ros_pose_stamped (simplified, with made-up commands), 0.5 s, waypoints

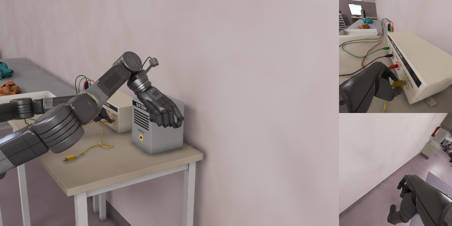R 557 -401 295, 25 9 -97, 34 -94 0, 29, tips 15 16 107, 16 78 107, 7 44 74, -10 40 66, -22 39 59. L 704 374 61, 63 -1 -78, 0 -100 1, 6, tips 15 -32 125, 15 -61 125, 6 -44 65, -10 -42 58, -22 -41 53. Base. Camera -56 -1349 702, 52 80 -31, 84 -54 2
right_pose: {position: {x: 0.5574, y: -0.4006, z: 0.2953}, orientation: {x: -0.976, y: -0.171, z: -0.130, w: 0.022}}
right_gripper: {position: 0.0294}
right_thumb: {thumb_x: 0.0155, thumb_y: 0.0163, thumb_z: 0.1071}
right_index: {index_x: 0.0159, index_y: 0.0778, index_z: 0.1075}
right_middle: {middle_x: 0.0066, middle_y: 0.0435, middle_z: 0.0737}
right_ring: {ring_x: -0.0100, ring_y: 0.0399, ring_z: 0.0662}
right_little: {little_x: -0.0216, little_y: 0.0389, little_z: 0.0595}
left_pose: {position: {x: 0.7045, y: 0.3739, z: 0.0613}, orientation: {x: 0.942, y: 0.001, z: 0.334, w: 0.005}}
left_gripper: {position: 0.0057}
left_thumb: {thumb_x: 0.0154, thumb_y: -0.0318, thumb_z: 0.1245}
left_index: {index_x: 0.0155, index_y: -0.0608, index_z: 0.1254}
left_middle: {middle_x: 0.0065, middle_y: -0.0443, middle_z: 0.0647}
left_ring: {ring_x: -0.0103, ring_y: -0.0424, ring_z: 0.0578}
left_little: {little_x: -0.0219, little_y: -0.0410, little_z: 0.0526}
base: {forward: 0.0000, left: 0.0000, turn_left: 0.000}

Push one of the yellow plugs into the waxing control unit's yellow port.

right_pose: {position: {x: 0.5577, y: -0.4007, z: 0.2951}, orientation: {x: -0.976, y: -0.171, z: -0.130, w: 0.023}}
right_gripper: {position: 0.0287}
right_thumb: {thumb_x: 0.0152, thumb_y: 0.0161, thumb_z: 0.1080}
right_index: {index_x: 0.0159, index_y: 0.0782, index_z: 0.1070}
right_middle: {middle_x: 0.0066, middle_y: 0.0435, middle_z: 0.0738}
right_ring: {ring_x: -0.0101, ring_y: 0.0402, ring_z: 0.0660}
right_little: {little_x: -0.0208, little_y: 0.0390, little_z: 0.0590}
left_pose: {position: {x: 0.7067, y: 0.3731, z: 0.0608}, orientation: {x: 0.942, y: 0.001, z: 0.335, w: 0.005}}
left_gripper: {position: 0.0000}
left_thumb: {thumb_x: 0.0217, thumb_y: -0.0701, thumb_z: 0.1052}
left_index: {index_x: 0.0230, index_y: -0.0236, index_z: 0.1042}
left_middle: {middle_x: 0.0065, middle_y: -0.0453, middle_z: 0.0639}
left_ring: {ring_x: -0.0103, ring_y: -0.0432, ring_z: 0.0562}
left_little: {little_x: -0.0214, little_y: -0.0418, little_z: 0.0517}
base: {forward: 0.0001, left: 0.0004, turn_left: 0.000}
